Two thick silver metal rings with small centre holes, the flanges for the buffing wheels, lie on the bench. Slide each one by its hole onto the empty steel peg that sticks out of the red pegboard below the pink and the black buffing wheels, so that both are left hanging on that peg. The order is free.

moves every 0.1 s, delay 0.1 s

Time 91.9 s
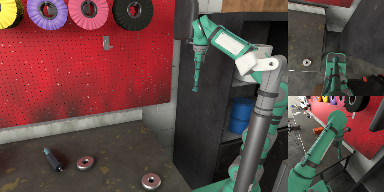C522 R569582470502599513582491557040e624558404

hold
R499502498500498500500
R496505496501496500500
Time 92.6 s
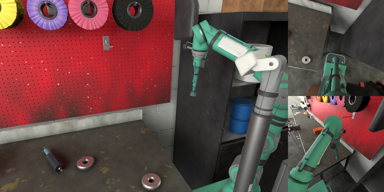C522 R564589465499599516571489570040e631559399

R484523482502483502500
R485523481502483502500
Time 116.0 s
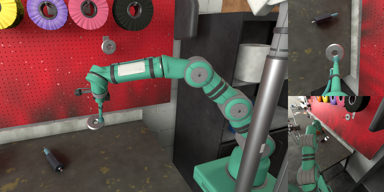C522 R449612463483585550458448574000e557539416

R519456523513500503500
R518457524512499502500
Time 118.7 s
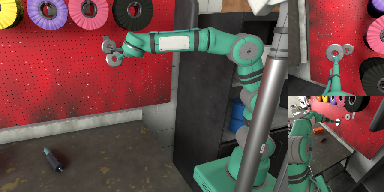C522 R470543494468531590470407521000e590523414

R499482507
R498475509
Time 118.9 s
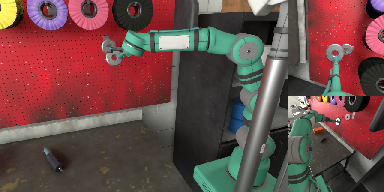C522 R470540495468530590470407521000e589523414

R497472511501500501500
R496474514502500501500
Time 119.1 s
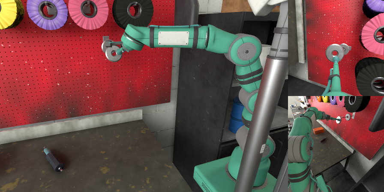C522 R469534497468530590471407521000e588523415

R496481516502500501500
R495491516503500501500
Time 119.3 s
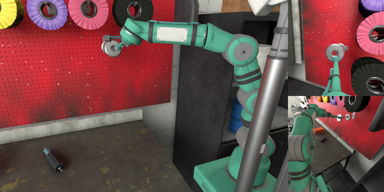C522 R468529500468529590471406519000e586523416

R496498515504500501500
R496502514504500501500
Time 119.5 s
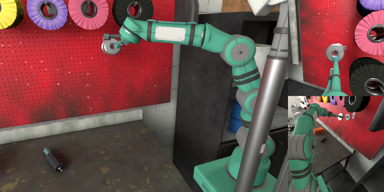C522 R467529503468526591472406517000e585524416

R497502513503500501500
R497503513503500501500
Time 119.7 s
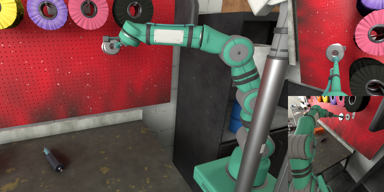C522 R466530506467523592473405514000e584524417

R496503514504500501500
R496503515504500501500
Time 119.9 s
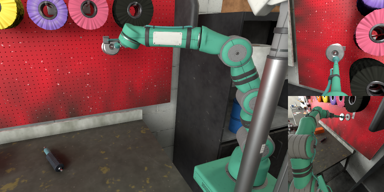C522 R465530509467520592473404511000e583525418

R496502516504500502500
R495500519505500502500
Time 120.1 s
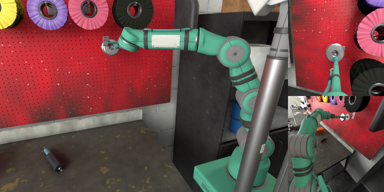C522 R464531512467517593475404509000e582525419

R494500522505500502500
R493502522506500502500
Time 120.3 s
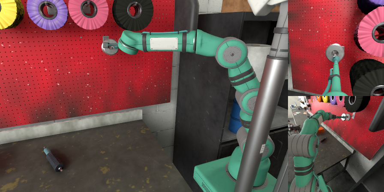C522 R462531518467512594476403504000e580527420

R495503519506500502500
R496503514
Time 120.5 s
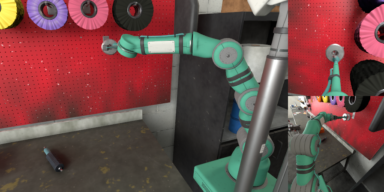C522 R460533521466508594478403500000e578528422

R498502510501500501530
R500501506
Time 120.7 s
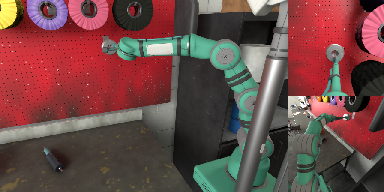C522 R460533523466507594478402499000e577528423

hold
hold
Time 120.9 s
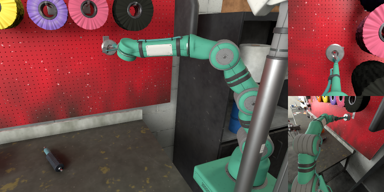C522 R460533523466507594478402499040e578528423

hold
hold
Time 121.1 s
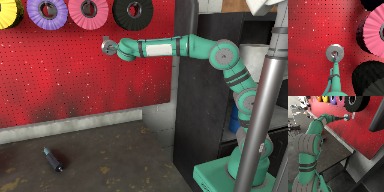C522 R460533523466507594478402499040e578528422

hold
hold
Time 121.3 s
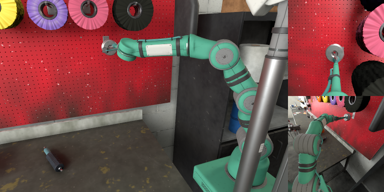C522 R460533523466507594478402499040e578528422

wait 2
R502498500
R502498499
hold
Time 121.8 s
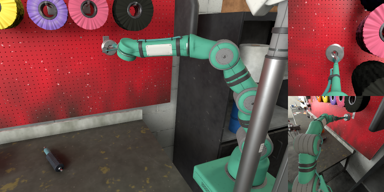C522 R460533523466507594478402499040e578528422

hold
hold
R505498494499500500500
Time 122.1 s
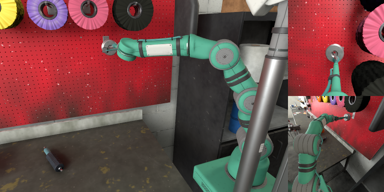C522 R460533523466507594478402499040e578528422

R508498487498500499500
R512498479495500498500
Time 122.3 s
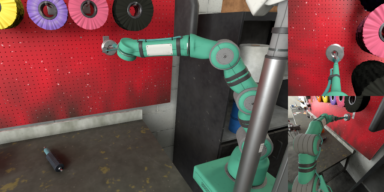C522 R461533521466508594478402500040e580527421

R514499472491500497500
R517501466488500496500
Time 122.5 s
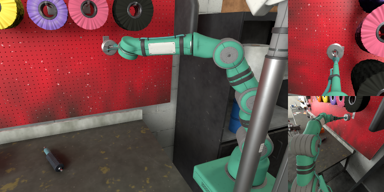C522 R463533516466513593476403505040e583525419

R518507462486500495500
R517513463486500495500
